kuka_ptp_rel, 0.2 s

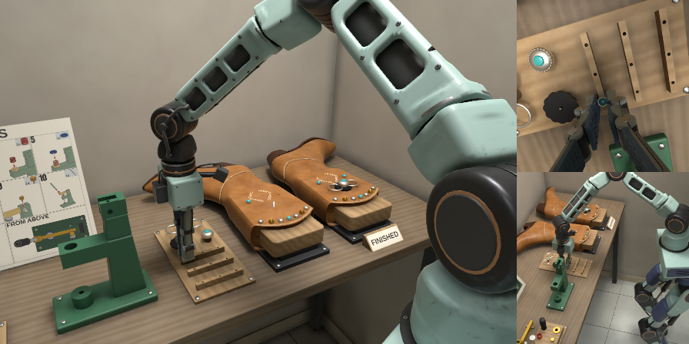R joints 28 55 37 92 139 -47 133, 575 -24 842, 1 0 -100, -95 30 -1, 11. Torso joints 379. Base. Camera -23 380 1345, 63 -65 -42, -72 -69 0

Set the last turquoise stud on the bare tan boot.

PTP_REL {A1 0.59, A2 -1.74, A3 0.94, A4 0.46, A5 1.00, A6 -1.27, A7 -0.47}
GRIP(0.0)
